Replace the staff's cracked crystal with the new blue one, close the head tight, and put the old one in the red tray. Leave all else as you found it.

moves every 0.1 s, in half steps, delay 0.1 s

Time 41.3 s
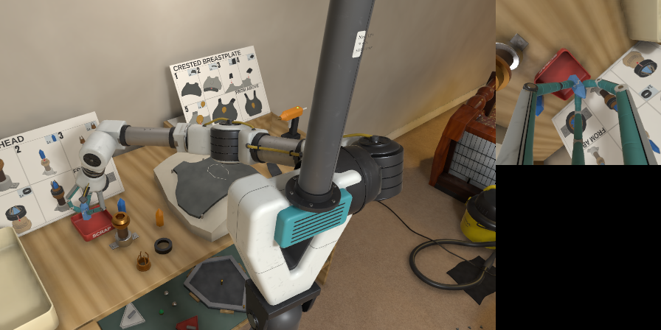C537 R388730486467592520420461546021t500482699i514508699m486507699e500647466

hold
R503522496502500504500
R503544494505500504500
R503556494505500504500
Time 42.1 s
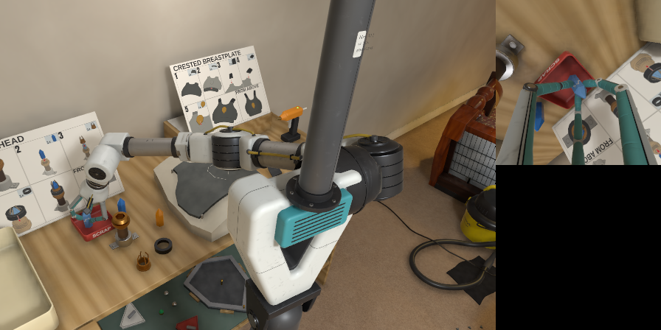C537 R388739486464591522422458546022t500482699i515508699m485508700e501652464

Rt500498500i501501500m499501500
Rt500498500i502501500m498501500
Rt500494500i506503499m494504499
Rt500494501i507504500m493505500
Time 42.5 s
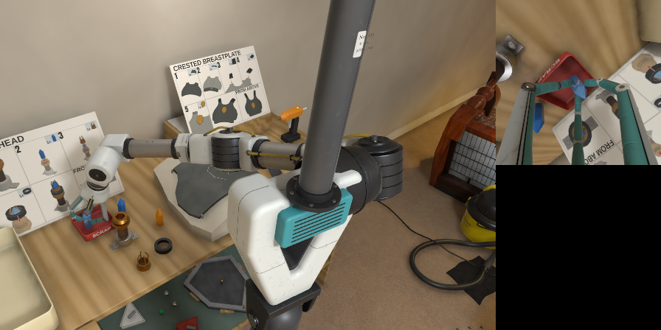C537 R388740486464591522422458546028t500479699i517509700m483509700e501652464

hold
Ri502502500
R501494497t500499500
R501474497i500501500
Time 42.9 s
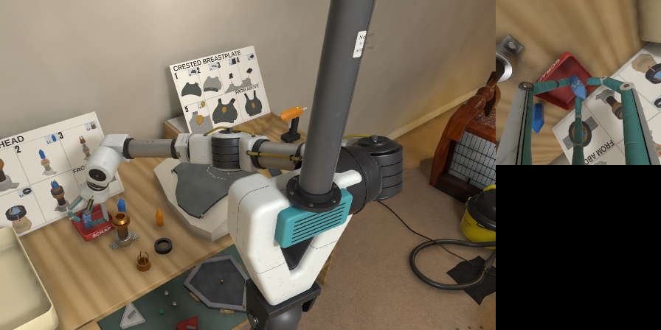C537 R388740486464591522422458546041t500474700i523513699m477513700e501652464

R504448500t500501500m501500500
R519426510t500501500i499500500e530480543
R540418524499502503500
R564432541495514507500i499499500
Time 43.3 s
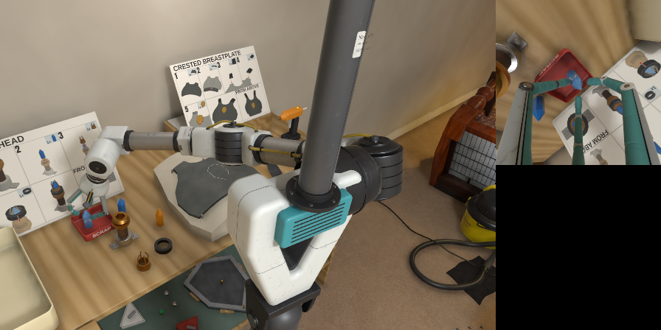C537 R389732487464591522422458545040t500474699i523514699m477513700e503649468

R582454552492526511500
R589480557489534513500
R588498555487536514500
R573510545489530513500
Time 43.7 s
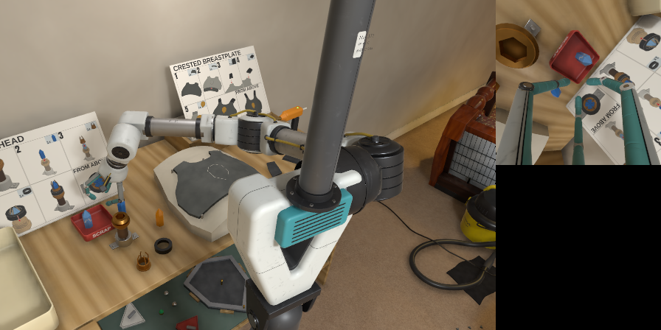C537 R402724496461589523432455558040t500474699i522513699m477513700e517648481

R554514533491522509500
R530512518494514506500
R513508507
R504502500
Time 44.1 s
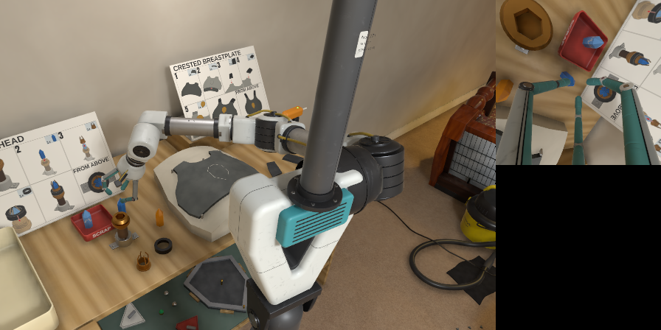C537 R411727502459588524442455568039t500474699i522513699m477513700e529651488

hold
hold
hold
R500512500500502500500t500501500i499500500m501499500
R500528504500504500500
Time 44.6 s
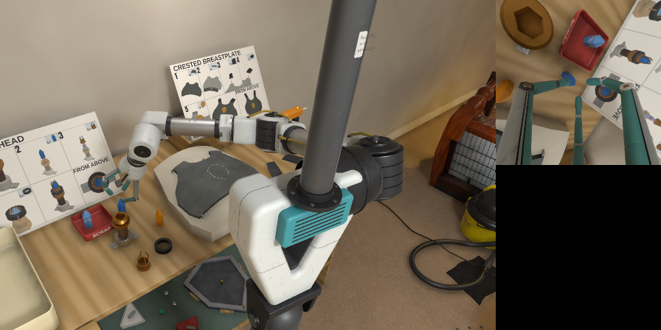C537 R411727502459588524443455569039t500474699i522513699m477513700e529652488

R500548504
R499560503e497536481
R499560498
R500554496t500503500i498499500m503498500
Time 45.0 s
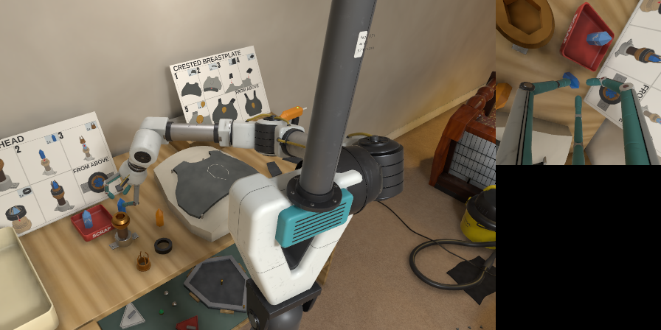C537 R411734503460588524444456570038t500475699i522513699m478513700e529655486

R500532496t500505500i496498500m505497500
Rt500505500i496498500
Rt500505500i497498500m505497500
Rt500505500i497498500m504497500
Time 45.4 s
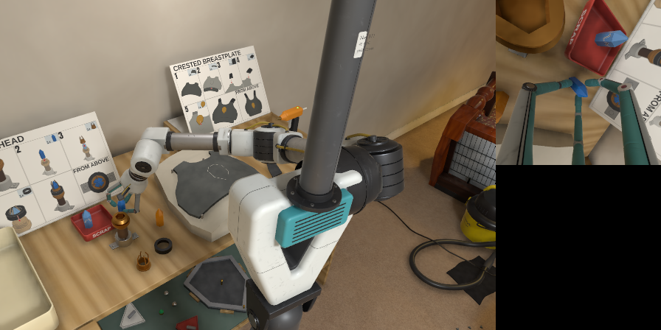C537 R411741503460588524444456570028t500480699i518511699m483510700e528659484

Rt500505500i497498500m505497500
Rt500501500i499499500m502499499
R499498498t500505498i494496498m508496497
Rt500509497i488493496m513492495
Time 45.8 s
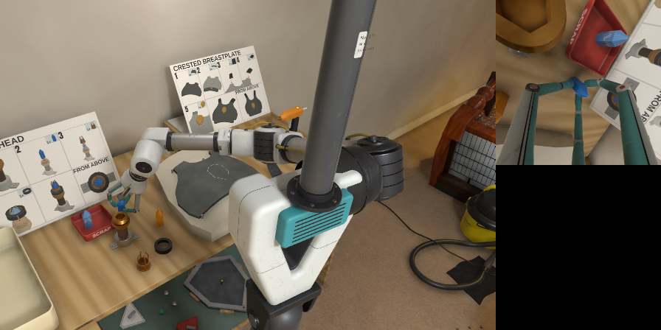C537 R411741503460588524444455570024t500483700i517510700m485509700e528659484

R498480496500496500500t500511496i486492494m514491494
R500450496499490498500i486492495
R502414487500480496500i487493496
R508386473499470494500
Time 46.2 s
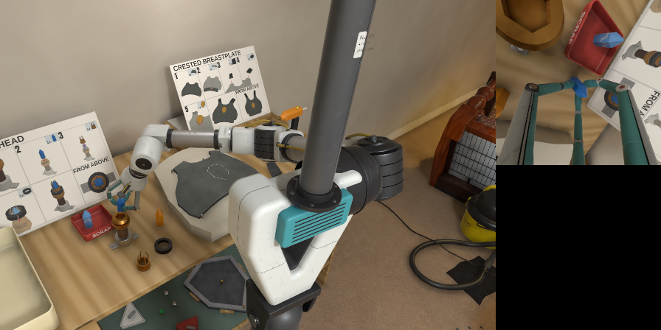C537 R411737503459589523442456568021t500484699i515509699m486508699e529658485

R515378447498462492500
R523384424498460492500
R527404402496458493500
R532430386497458495500e522482516
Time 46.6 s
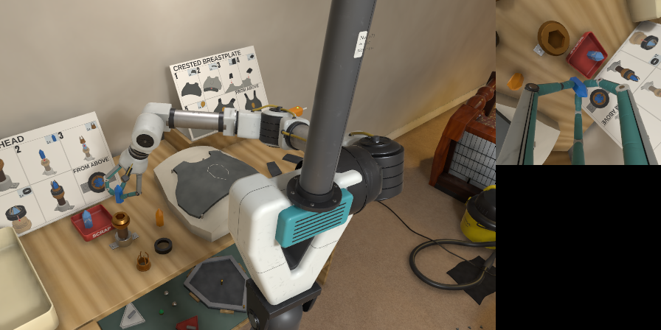C537 R414717494459590514427459555021t500484699i516509699m486508699e532649490

R532458386498462496500e518498509
R527482402498468496500
R519496429498478496500
hold
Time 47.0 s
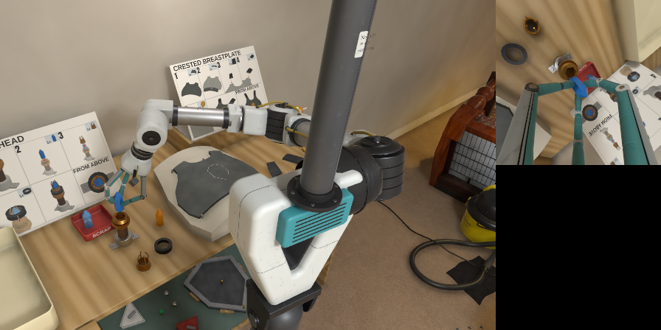C537 R419711476459591504416460538021t500484699i516509699m486508699e536647493

hold
R501498493498498501500
R500498496
hold
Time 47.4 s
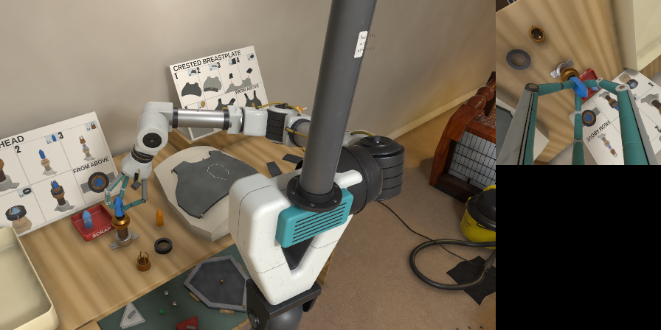C537 R420711472459591502415461536021t500484699i516509699m486508699e536647492

R499500498
R499508498501500497500
R497516499501502497500
R496522497501502497500
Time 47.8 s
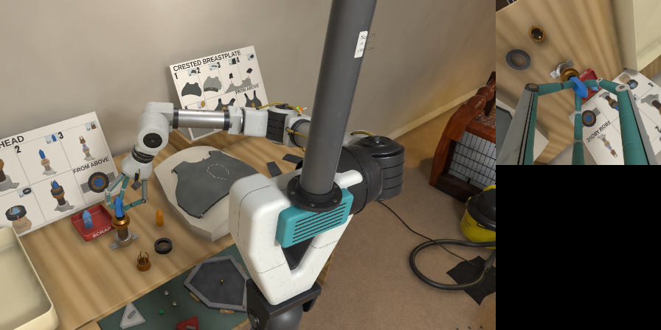C537 R420712472459591502415461535021t500484699i516509699m486508699e536647492

R496524497
R498522496
R501520497i486494495
R501512497
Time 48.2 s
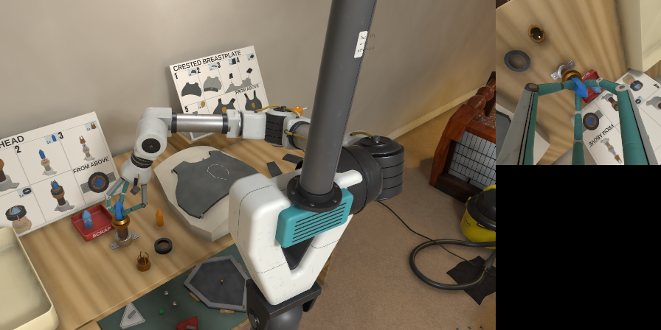C537 R420716472460592502415462536021t500484699i516509699m486508699e535649492

hold
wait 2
R499500498
Rt500505499i494496498m507496498
Rt500499500i500500501m500500501
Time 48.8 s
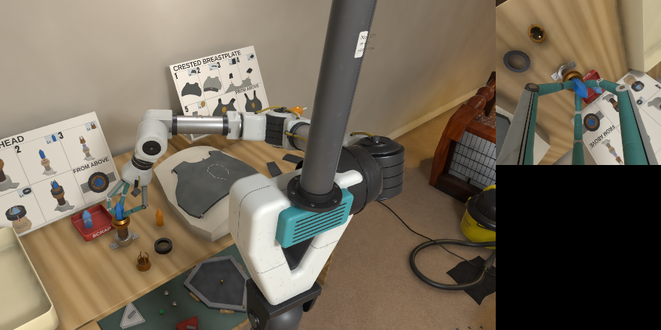C537 R420717472460592502415462536021t500484699i515510699m486508699e536650491

Ri501500500m499500500
Rt500499500i501501500m499500500
R498488496t500498500i501501499m498501499
R498464496t500497500i502501500m498501500
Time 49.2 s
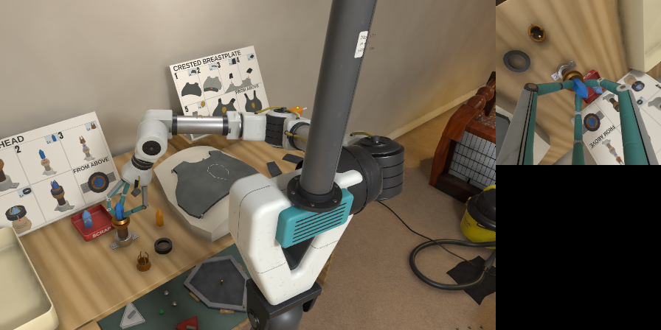C537 R420717473460592502415462536025t500483699i517511699m484509700e536650491

R504446491t500491500i507504500m492505500
R512444480t500489500i509504500m491505500
R526470464501498493500i506503500m493504500
R540506443501494481500m497502500
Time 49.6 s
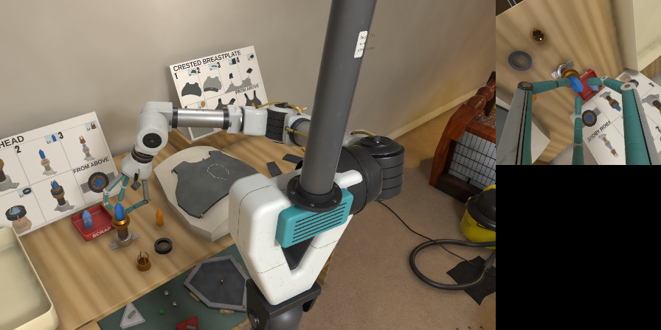C537 R421710471460592502415462536044t500472699i525515699m476514699e536647493

R549540429502490470500
R551564421502488461500
R550576424501486459500i501500500e448522466
R546582428501486459500
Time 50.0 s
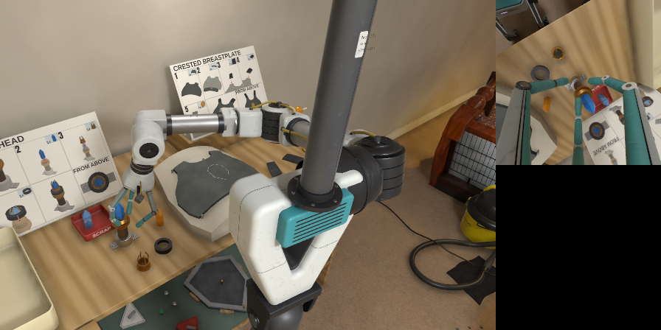C537 R430717460476597502408477531047t500470699i526515699m474515699e532646491

R540576438498488462500
R529564453500490470500
R520546469500494479500
R509526484501496488500
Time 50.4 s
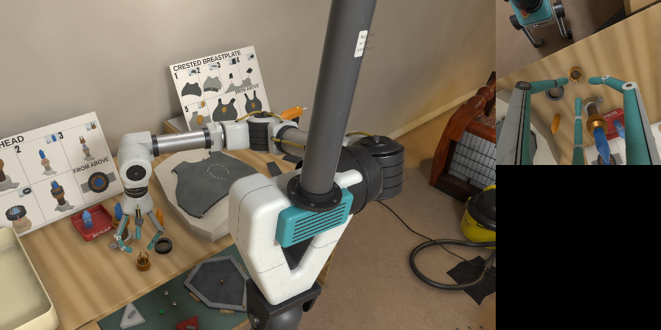C537 R438730450496600500403496524048t500470699i526515699m474515699e523650485

hold
R503502496
hold
hold
hold
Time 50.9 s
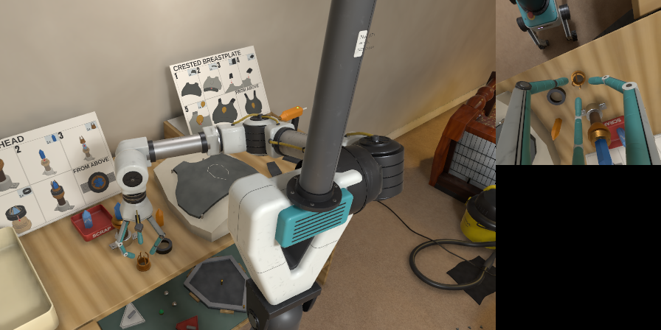C537 R439732449500600500403500523048t500470699i526515699m474515699e521651483

R500518496t500499500
R500540496t500504499i495497499m506497498
R500558496t500500501i499500500m500500501
R501564497t500503500i496498500m504498500
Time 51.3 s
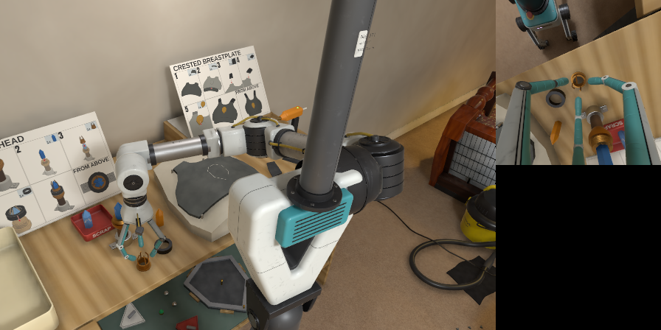C537 R439736449500600500403500523042t500472699i524514699m477513698e521652483

R499560498t500498501i502501501m497501501
R501550497500498500500t500502500i499499501m502499500
R498530496t500504500i497498500m504498500
R499514498500500500500t500505500
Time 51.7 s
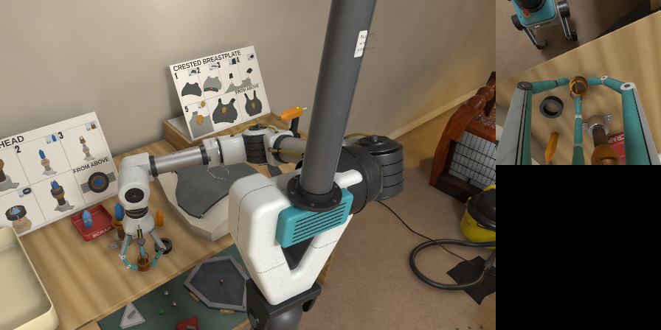C537 R439746449500600500403500523042t500472699i524514700m477513700e521657480

Rt500505500i496497500m504497500
Rt500505500i496498500m504497500
Rt500505500i500501500m500499500
Rt500503499i496498499m504498499
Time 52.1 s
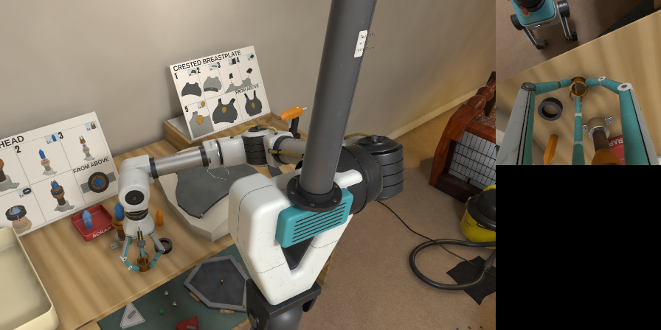C537 R439747449500600500403500523032t500478700i520511700m481511700e521658480

Rt500506498i490494497m510494497
Rt500507497i488492496m512493496
R499482498
R499450498500502500500i490494497m511494496
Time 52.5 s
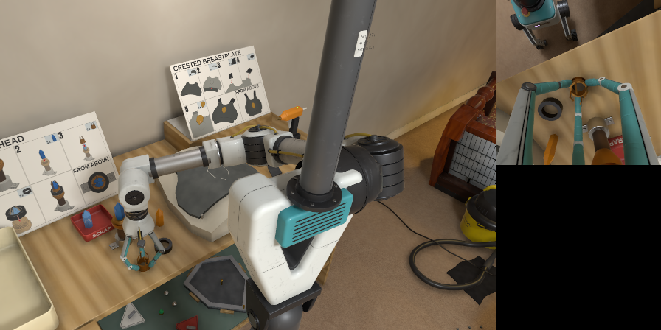C537 R439747449500600500403500523031t500479699i519511699m482511700e521658480

R495412503e498466517
R489382508500504500500
R481368519
R471364531500504500500
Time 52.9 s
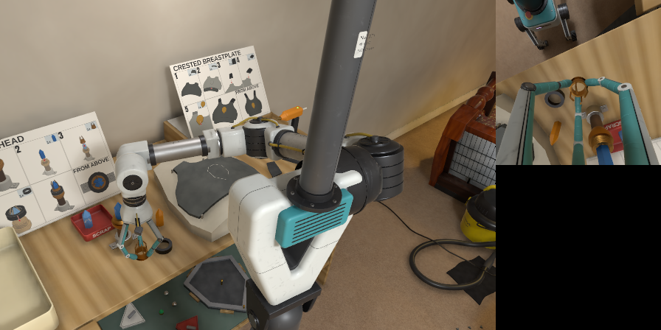C537 R438733450499600500403500524031t500479699i519511699m482511699e521653482

R460370544502504499500
R448378557501506497500
R437396569
R428416581500504500500
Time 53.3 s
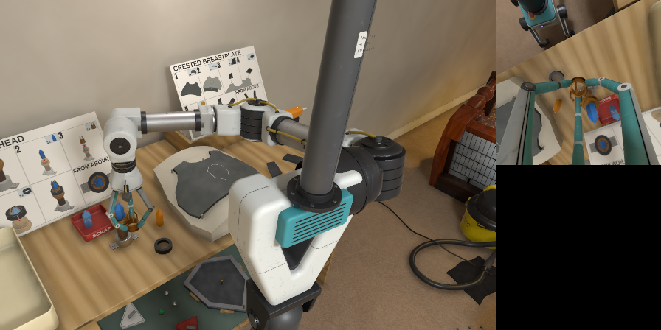C537 R431711458500600500404500527030t500479699i519511699m482511699e517641484

R430446578500504500500
R445480563
R464502539
R481508519
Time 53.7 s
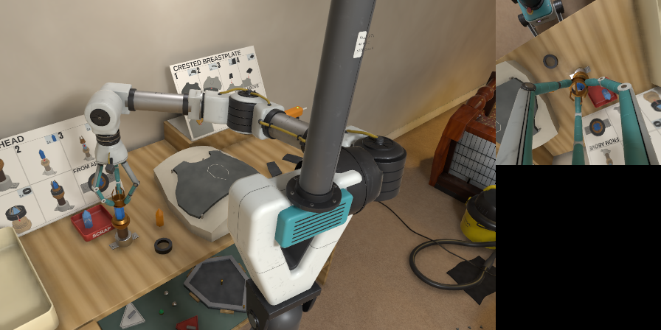C537 R421703470501600499404501529030t500479699i519511699m482511699e510632480

hold
hold
R501500497501502502500
R501498497
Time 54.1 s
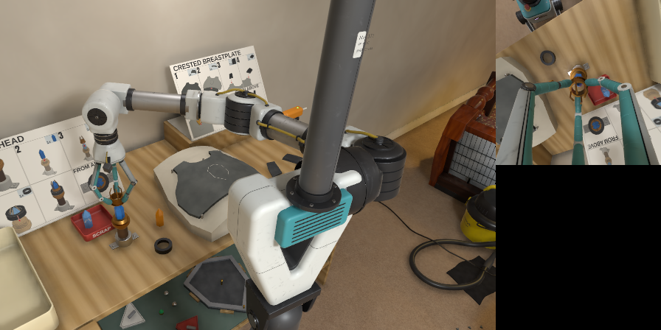C537 R419704472500600500404501529030t500479699i519511699m482511699e508632479

hold
hold
R498512496
R498526496
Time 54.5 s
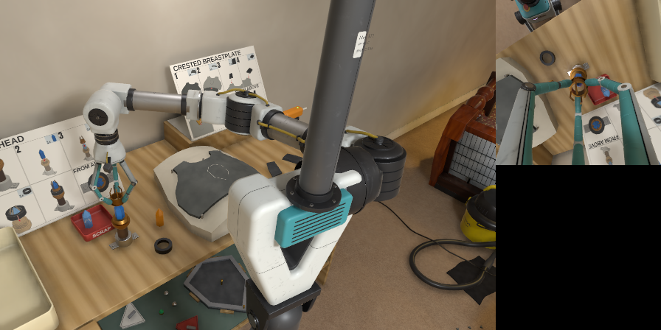C537 R419704472500600500405500530030t500479699i519511699m482511699e508632479

R501544497
R501552497
R501554497
R501550497
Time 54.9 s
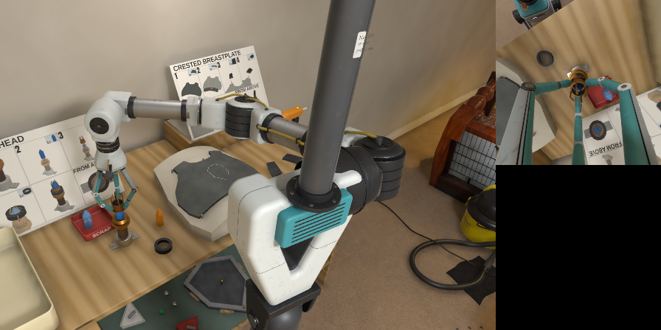C537 R419712473500600500405500530030t500479699i519511699m482511699e508635478

R500542496
R499532498t500507499i489495497m511495497
R499518498
hold
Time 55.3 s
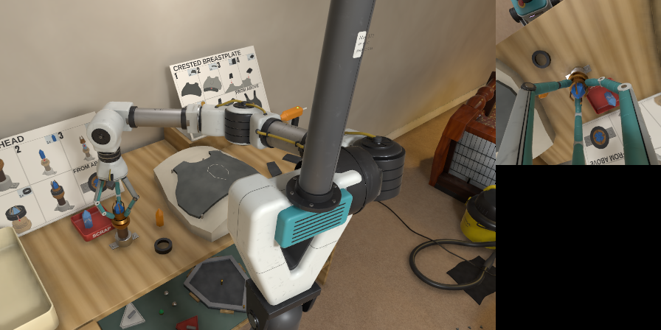C537 R419719473500600500405500530031t500479699i519511699m482511699e508639477

hold
hold
R500498496500498500500t500505498i492496497m508496497
Rt500502499i497499499m503499499
Rt500499500i501500500m499500500
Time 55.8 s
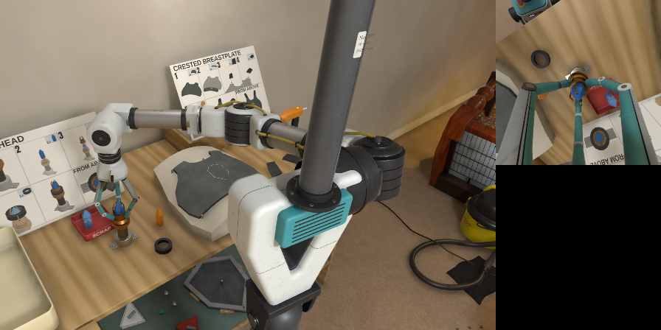C537 R419720473500600500405500530031t500479699i519511699m482511699e508640477

R501494497t500499500i501500500m499501500
R501470497t500498500i502501500m499501500
R504446498t500498500i502501500m498501500e504482507
R520438494500496500500t500495500i504503500m495503500
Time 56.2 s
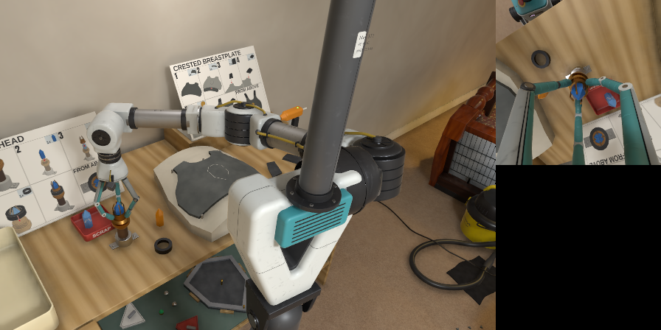C537 R419719472500600500404500529035t500477699i521512699m480512700e508639477

R543454491502494499500t500489500i509505500m490505500
R568496487502492499500t500486500i511507500m488507500
R589540485500490500500i508505500
R597578483500488500500
